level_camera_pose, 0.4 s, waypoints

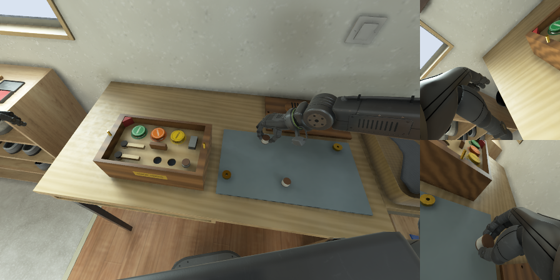R 190 508 372, 1 100 0, -78 1 62, 19, tips 12 24 104, 20 55 106, 5 56 105, -9 36 47, -18 35 43. L -540 404 298, 0 100 0, -11 0 -99, 81, tips 13 10 103, 18 -89 104, 3 -90 105, -11 -90 102, -24 -88 86. Base. Head -9 54. Camera 1495, 0 81 58, 100 0 0
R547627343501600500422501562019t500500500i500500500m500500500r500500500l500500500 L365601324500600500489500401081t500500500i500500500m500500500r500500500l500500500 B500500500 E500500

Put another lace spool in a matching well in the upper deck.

R508613333500600500422500562005t502510497i499493498m500496499r500499500l501499500 E501500
